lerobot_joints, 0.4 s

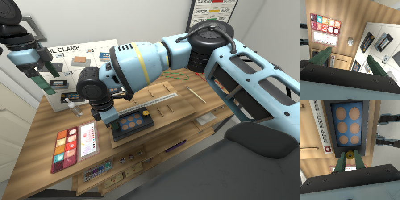R joints 133 9 -105 96 103 -76 163, 456 16 61, 0 0 -100, -98 -18 0, 25. L joints 129 19 -79 58 91 -108 -48, 628 174 208, -1 1 -100, 100 4 -1, 110. Torso joints 389. Base. Head -24 46. Camera 194 -33 433, 63 -28 -72, -41 -91 0
{"right_j1.pos": 133.1, "right_j2.pos": 9.4, "right_j3.pos": -105.4, "right_j4.pos": 96.3, "right_j5.pos": 103.5, "right_j6.pos": -76.0, "right_j7.pos": 162.7, "right_grip.pos": 23, "left_j1.pos": 128.7, "left_j2.pos": 19.5, "left_j3.pos": -79.1, "left_j4.pos": 57.7, "left_j5.pos": 90.8, "left_j6.pos": -108.1, "left_j7.pos": -48.5, "left_grip.pos": 100, "t1.pos": 388.7, "forward.pos": 0.0, "left.pos": 0.0, "turn_left.pos": 0.0, "pan.pos": -24.1, "tilt.pos": 46.1}

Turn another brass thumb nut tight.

{"right_j1.pos": 133.1, "right_j2.pos": 9.4, "right_j3.pos": -105.3, "right_j4.pos": 96.4, "right_j5.pos": 103.3, "right_j6.pos": -75.7, "right_j7.pos": 164.1, "right_grip.pos": 35, "left_j1.pos": 128.7, "left_j2.pos": 19.5, "left_j3.pos": -79.1, "left_j4.pos": 57.6, "left_j5.pos": 90.8, "left_j6.pos": -108.1, "left_j7.pos": -48.5, "left_grip.pos": 100, "t1.pos": 388.7, "forward.pos": 0.0, "left.pos": 0.0, "turn_left.pos": 0.0, "pan.pos": -24.0, "tilt.pos": 46.1}
